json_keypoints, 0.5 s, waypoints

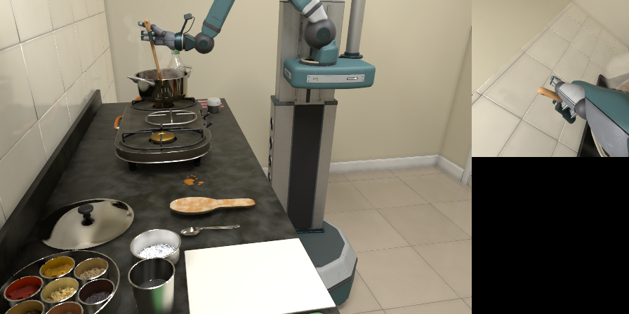R 71 -651 1197, 57 -81 13, -81 -58 -9, 0, tips 55 100 78, 23 46 56, 5 45 53. Base. Camera 1446 -395 1343, -91 6 -41, 7 100 0
{"arm": {"points": [2.3, -553.7, 1181.1, 78.7, -645.3, 1197.9, 62.6, -656.9, 1196.1], "thumb": [54.9, 100.2, 78.0], "index": [22.7, 46.5, 56.1], "middle": [5.4, 45.1, 53.5]}, "base": [0.0, 0.0, 0.000]}

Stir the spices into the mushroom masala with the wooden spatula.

{"arm": {"points": [-64.5, -472.6, 1181.3, -1.9, -574.0, 1198.5, -19.5, -583.2, 1196.6], "thumb": [54.7, 100.3, 77.9], "index": [23.0, 48.6, 55.4], "middle": [5.4, 48.0, 52.0]}, "base": [0.1, 0.0, 0.000]}
